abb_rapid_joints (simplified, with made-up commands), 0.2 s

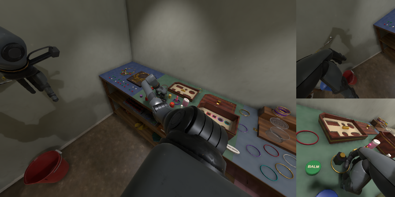R joints 29 32 33 44 -22 -94 115, 415 -705 9, 12 -5 -99, -86 -50 -8, 4, tips 17 32 107, 25 60 109, 6 44 75, -13 40 67. L joints 115 37 -85 75 -94 76 -116, 592 -79 383, 0 0 -100, -100 0 0, 96, tips 17 13 122, 29 -106 123, 6 -107 125, -18 -107 121. Torso joints 657. Base. Head -54 43. Camera 99 -67 631, 43 -59 -68, -81 -59 0
T_ROB_R: MoveAbsJ [29.0,32.4,33.1,44.1,-22.2,-94.3,114.8], v10, fine, tool0;
T_ROB_R: g_MoveTo 4.1;
T_ROB_R: Set_thumb [17.5,31.5,107.4];
T_ROB_R: Set_index [25.2,60.5,109.0];
T_ROB_R: Set_middle [5.6,43.8,74.7];
T_ROB_R: Set_ring [-13.1,40.2,67.0];
T_ROB_L: MoveAbsJ [114.6,37.4,-85.2,75.3,-94.3,75.7,-115.8], v10, fine, tool0;
T_ROB_L: g_MoveTo 96.0;
T_ROB_L: Set_thumb [16.9,12.6,122.0];
T_ROB_L: Set_index [29.1,-106.0,123.5];
T_ROB_L: Set_middle [5.6,-106.9,124.6];
T_ROB_L: Set_ring [-18.0,-107.0,121.0];
Set_torso [656.7];
Set_base [0.0,0.0,0.0];
Set_head [-54.0,43.1];

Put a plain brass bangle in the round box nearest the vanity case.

T_ROB_R: MoveAbsJ [29.3,32.5,32.6,41.3,-21.9,-92.0,116.2], v80, fine, tool0;
T_ROB_R: g_MoveTo 4.7;
T_ROB_R: Set_thumb [17.5,31.4,107.1];
T_ROB_R: Set_index [25.3,61.1,109.6];
T_ROB_R: Set_middle [5.6,43.1,75.2];
T_ROB_R: Set_ring [-13.1,40.9,67.0];
T_ROB_L: MoveAbsJ [114.6,37.5,-85.2,75.4,-94.3,75.7,-115.8], v10, fine, tool0;
Set_base [-0.1,0.0,0.0];
